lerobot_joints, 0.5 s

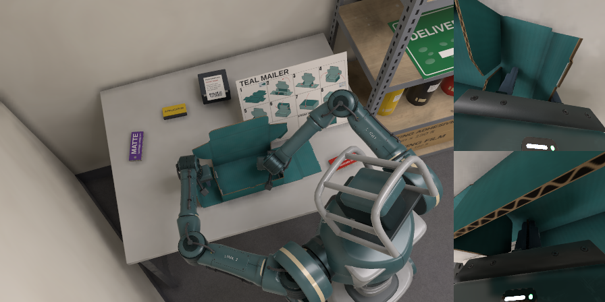R joints 102 3 -125 96 -103 71 -47, 466 -35 818, 36 -26 -89, 59 81 1, 2. L joints 78 37 -87 70 87 -82 12, 557 234 817, -2 -8 -100, 37 93 -8, 46. Torso joints 342. Base. Camera -62 430 2324, 40 -21 -89, -60 -80 -8
{"right_j1.pos": 102.5, "right_j2.pos": 2.7, "right_j3.pos": -125.1, "right_j4.pos": 96.3, "right_j5.pos": -102.8, "right_j6.pos": 71.3, "right_j7.pos": -46.8, "right_grip.pos": 2, "left_j1.pos": 78.1, "left_j2.pos": 36.8, "left_j3.pos": -87.0, "left_j4.pos": 70.4, "left_j5.pos": 86.8, "left_j6.pos": -81.5, "left_j7.pos": 11.6, "left_grip.pos": 42, "t1.pos": 341.6, "forward.pos": 0.0, "left.pos": 0.0, "turn_left.pos": 0.0}

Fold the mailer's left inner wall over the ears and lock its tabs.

{"right_j1.pos": 101.1, "right_j2.pos": 1.1, "right_j3.pos": -126.4, "right_j4.pos": 95.8, "right_j5.pos": -104.6, "right_j6.pos": 70.9, "right_j7.pos": -44.7, "right_grip.pos": 0, "left_j1.pos": 81.9, "left_j2.pos": 36.7, "left_j3.pos": -87.1, "left_j4.pos": 74.1, "left_j5.pos": 89.4, "left_j6.pos": -84.8, "left_j7.pos": 15.0, "left_grip.pos": 40, "t1.pos": 341.4, "forward.pos": 0.0, "left.pos": -0.2, "turn_left.pos": 0.0}
